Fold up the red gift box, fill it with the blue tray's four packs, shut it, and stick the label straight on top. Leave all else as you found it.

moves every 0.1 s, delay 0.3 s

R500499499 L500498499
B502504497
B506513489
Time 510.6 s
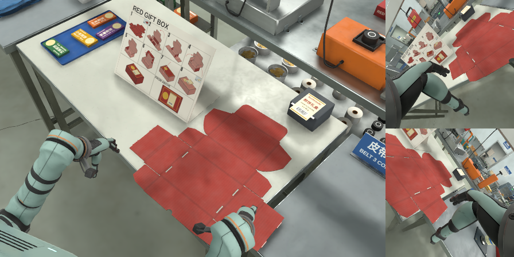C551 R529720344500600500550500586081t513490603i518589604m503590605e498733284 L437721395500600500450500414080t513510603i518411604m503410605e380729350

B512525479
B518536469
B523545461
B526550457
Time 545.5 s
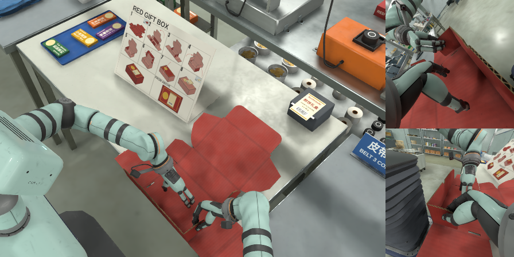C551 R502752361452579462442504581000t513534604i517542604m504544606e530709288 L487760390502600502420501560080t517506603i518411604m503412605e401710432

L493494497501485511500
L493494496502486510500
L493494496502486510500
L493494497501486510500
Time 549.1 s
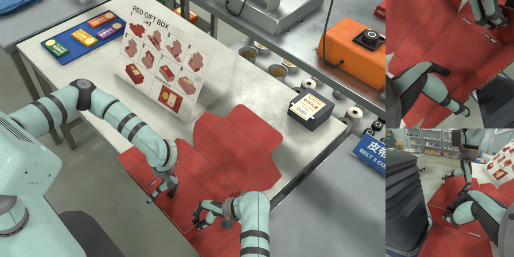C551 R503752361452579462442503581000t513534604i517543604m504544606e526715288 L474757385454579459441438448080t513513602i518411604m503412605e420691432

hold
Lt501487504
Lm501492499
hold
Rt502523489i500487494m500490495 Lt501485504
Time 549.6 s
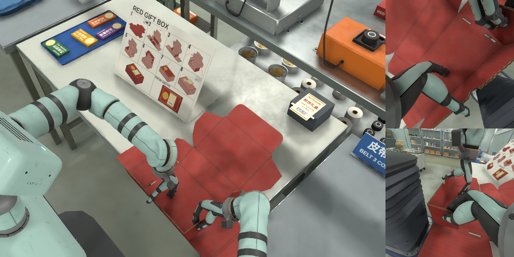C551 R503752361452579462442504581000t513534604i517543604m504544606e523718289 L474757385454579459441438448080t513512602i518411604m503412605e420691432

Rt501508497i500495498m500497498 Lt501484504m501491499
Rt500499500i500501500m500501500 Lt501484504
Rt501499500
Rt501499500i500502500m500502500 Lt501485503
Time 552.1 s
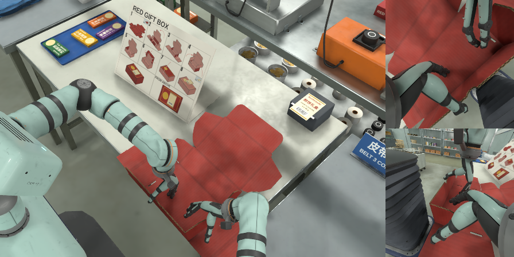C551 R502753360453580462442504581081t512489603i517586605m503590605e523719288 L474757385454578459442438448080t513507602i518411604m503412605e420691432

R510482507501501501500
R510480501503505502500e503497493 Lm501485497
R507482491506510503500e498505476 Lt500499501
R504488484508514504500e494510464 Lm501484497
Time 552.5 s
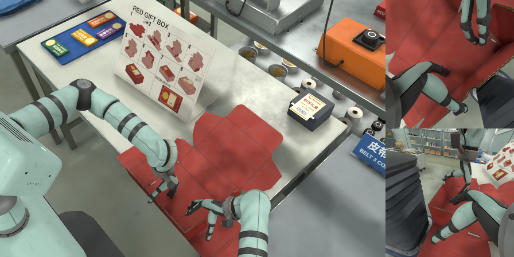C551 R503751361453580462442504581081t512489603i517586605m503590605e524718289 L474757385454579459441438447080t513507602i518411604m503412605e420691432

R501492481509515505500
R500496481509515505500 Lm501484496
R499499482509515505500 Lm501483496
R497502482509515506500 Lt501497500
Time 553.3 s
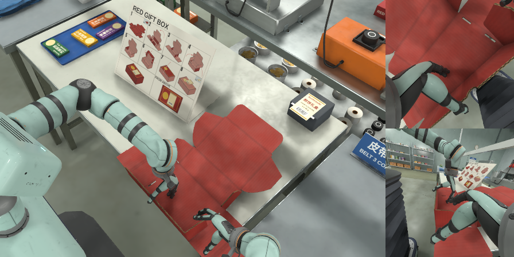C551 R505743350436577504479477595081t512490603i517586605m503590605e515725262 L474757385454579459441438447080t513508603i518411604m503412605e420691432

R494512485508515505500
R493513485508515505500
R492514486508515505500 Lm501482495
R492516487508515505500e446514491 Lm501481495
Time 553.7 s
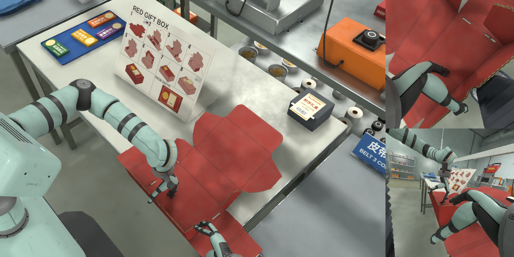C551 R503746344435571526500466594081t512490603i517586605m503590605e500732248 L474757385454579459441438447080t513507602i518411604m503412605e420691432

R492518488508515505500
R491520489508516506500
R491521489507516506500
R492522490507515505500
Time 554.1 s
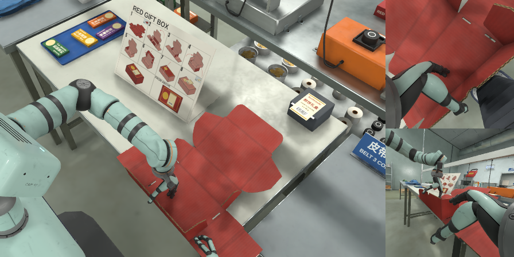C551 R500754338439560552528454584081t512490603i517586605m503590605e478738241 L474757385454579459441439447080t513507602i518411604m503412605e420691432

R492522491507515505500 Lm501480494
R492524493507515505500e461501511 Lt500499500
R493525494507515505500e468500511
R494525495507516506500e471501516
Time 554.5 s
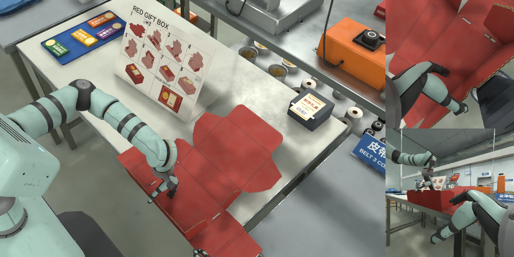C551 R497763334450548572550448569081t512490603i517586605m503590605e455741242 L474757385454579459441439447080t513507602i518411604m503411605e420690432

R496524498507515506500
R504520509505510504500 Lm501480494
R512513519502505502500
R515503522500502501500
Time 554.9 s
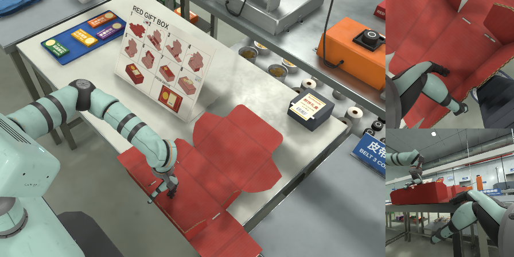C551 R494774331466535587569446548081t512490603i517586605m503590605e440742248 L474757385454579459441439447080t513507602i518411604m503411605e420691432

R513494519
R507481512499498502500
R503471507499496505500e504498490
R503468507499492508500e514498484 Lm501479495
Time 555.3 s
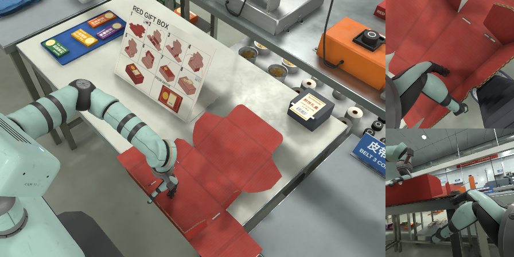C551 R499778339471530591574447541081t512490603i517586605m503590605e440745258 L474757385454579459441439447080t513507602i518411604m504411605e420691432

R505470509498488510500i501506498e529499480
R509475511497487512500i502508497
R512480514496488513500i503509497 Lt499499501
R516484517495488513500i503508497 Lm501480494
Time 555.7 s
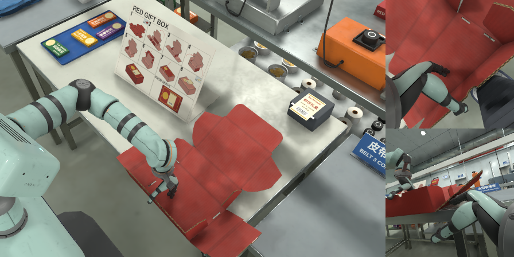C551 R500766342460529587574455549081t512489603i516583606m503590605e444745254 L474757385454579459441439447080t514507602i518411604m504410605e420691432

R519486520495489513500
R522488523494490513500i502505498 Lt500498500m501479493
R524490525492491513500
R528493528490493513500i502503499
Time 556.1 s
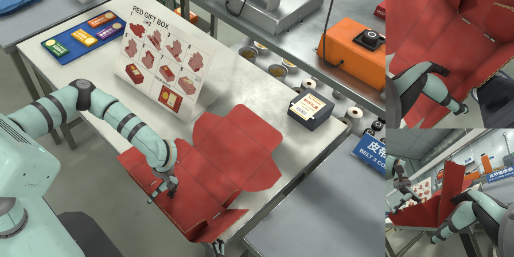C551 R506758348440524576571473565081t512489603i517590604m503590605e464744248 L474757385454579459441439447080t513508603i518411604m503411606e420690432

R530495530489495513500
R529498530488496513500i501501500
R527500530487496512500i501500500
R523503529486497511500i500499500
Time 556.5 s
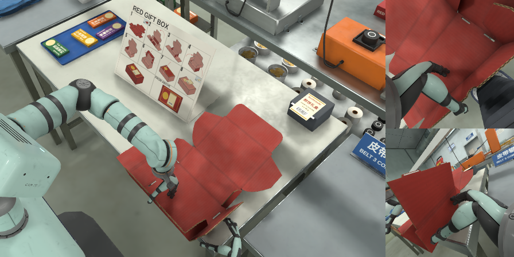C551 R517755359426519565565496576081t512489603i519592603m503590605e488741254 L474757385454579459441439447080t513507602i518411604m503410605e420690432

R520505527486497510500i499498501
R517506526487498509500i499498501
R512505526488498508500t502502501i499498501
R500500522493498504500
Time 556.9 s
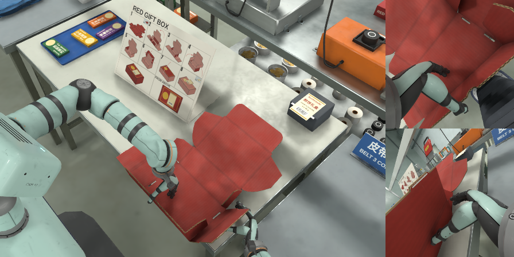C551 R528756371419516557559523578081t511488603i519592603m503590605e507734267 L475757385454579459441439447080t513508602i518411604m503411605e420690432

R490494515t503503501
R485489505499499499500
R483486496498498499500 Lm502478493
R484485493493500502500t503500500
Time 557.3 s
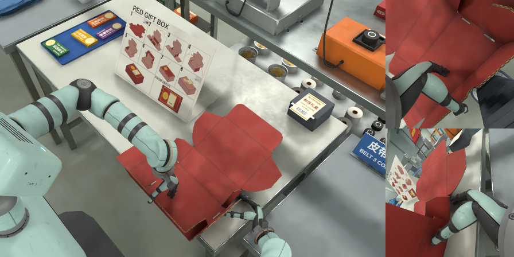C551 R531757381416515551553538576081t512488603i518590604m503590605e515729280 L475757385454579459441439447080t513508602i518411604m503411605e420690432

R484485494488503505500i500497501
R483486494485505505500
R483488494485506504500i500495502
R481493497490508498500t502499500
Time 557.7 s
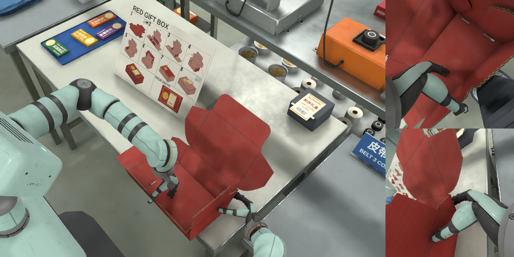C551 R525752379415518550552545572081t513491603i518592603m503590605e517726275 L475757385454579459442439447080t513507602i518411604m503411605e420690432

R480499500495508492500i500495502m499495502
R482507502502505488500m499493502
R484513504506502487500t499499499m498492502 Lm503478492
R487511504504500492500t495500499i499494502m498493501
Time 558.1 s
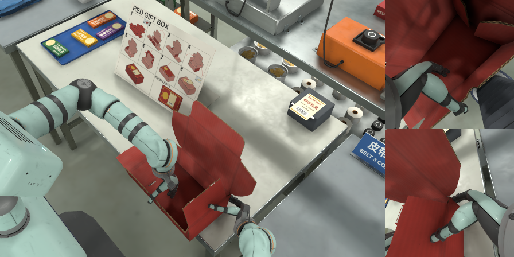C551 R519748377422527556560556557081t514490603i518591603m505595604e523717268 L475757385454579459442439447080t513508602i518411604m503411605e420690432

R491506503501499497500m498494501 Lm504477492
Rt492501500i498494502 Lt501498501
Rt491502501i499495502m499495501
Rt490503501i499495502 Lm503477493
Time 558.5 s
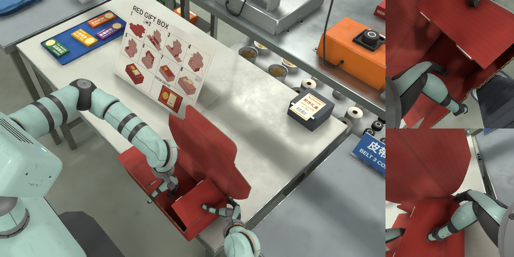C551 R516751378428534561569544557081t520489603i519590604m503590605e522719265 L474757385454579459442438447080t512508602i518411604m503411605e420690432

Rt490505501 Lt501497500
Rt489505500
Rt489506500 Lt502498500
Rt488506500m500495501 Lm503476493
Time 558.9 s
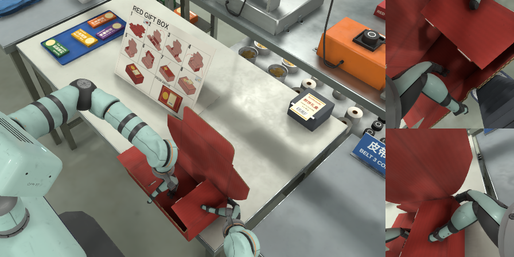C551 R516752378428534561569544557081t517489603i518589604m503590605e521719265 L474757385454579459442438447080t513508602i518411604m503411605e420690432

hold
Rt488506500m500495501 Lm504477493
Rt487505499
Rm500495501 L499503500t500495503i500502500m502487497
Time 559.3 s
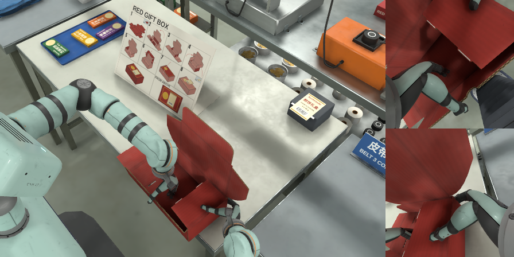C551 R516751378428534560569544557081t516491603i518589604m503590605e521719265 L474757385454579459442438447080t513507602i518411604m503411605e420690432

Rt487504499i500496501 L499490500498502501500t499493503i500507501m500504500
Rt489504499i500497501 L500472499498503500500t499493502i500507501m500511500
Rt490505500 L502466497499507497500t500497501i500507501
Rt487509500 L503471495499512494500i500506500m500506500
